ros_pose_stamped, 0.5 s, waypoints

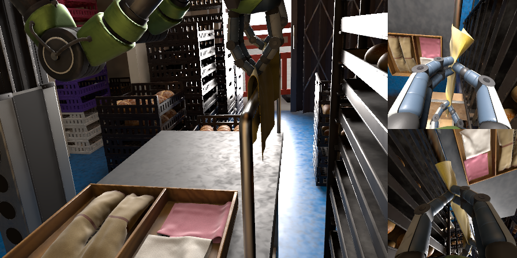R 655 -221 405, 0 11 -99, -97 23 3, 0, tips 0 -6 146, 12 5 147, -12 5 148. L 654 -55 436, 0 8 -100, 100 1 0, 0, tips 0 8 144, 12 -6 145, -12 -3 146. Base. Camera 719 -800 470, -29 91 -29, 96 28 -8
right_pose: {position: {x: 0.6548, y: -0.2214, z: 0.4053}, orientation: {x: -0.618, y: 0.784, z: 0.044, w: 0.033}}
right_gripper: {position: 0.0000}
right_thumb: {thumb_x: 0.0000, thumb_y: -0.0058, thumb_z: 0.1465}
right_index: {index_x: 0.0115, index_y: 0.0050, index_z: 0.1471}
right_middle: {middle_x: -0.0115, middle_y: 0.0054, middle_z: 0.1479}
left_pose: {position: {x: 0.6537, y: -0.0552, z: 0.4357}, orientation: {x: -0.705, y: -0.708, z: -0.028, w: 0.030}}
left_gripper: {position: 0.0000}
left_thumb: {thumb_x: 0.0000, thumb_y: 0.0084, thumb_z: 0.1436}
left_index: {index_x: 0.0115, index_y: -0.0056, index_z: 0.1448}
left_middle: {middle_x: -0.0115, middle_y: -0.0028, middle_z: 0.1456}
base: {forward: 0.0000, left: 0.0000, turn_left: 0.000}

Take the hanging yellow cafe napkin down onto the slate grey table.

right_pose: {position: {x: 0.6520, y: -0.2248, z: 0.4341}, orientation: {x: -0.610, y: 0.792, z: 0.002, w: 0.001}}
right_thumb: {thumb_x: 0.0000, thumb_y: 0.0033, thumb_z: 0.1425}
right_index: {index_x: 0.0115, index_y: -0.0014, index_z: 0.1442}
right_middle: {middle_x: -0.0115, middle_y: -0.0028, middle_z: 0.1440}
left_pose: {position: {x: 0.6524, y: -0.0544, z: 0.4360}, orientation: {x: -0.705, y: -0.709, z: 0.000, w: 0.001}}
left_thumb: {thumb_x: 0.0000, thumb_y: 0.0002, thumb_z: 0.1400}
left_index: {index_x: 0.0115, index_y: -0.0003, index_z: 0.1425}
left_middle: {middle_x: -0.0115, middle_y: 0.0046, middle_z: 0.1418}
base: {forward: 0.0000, left: 0.0001, turn_left: 0.000}
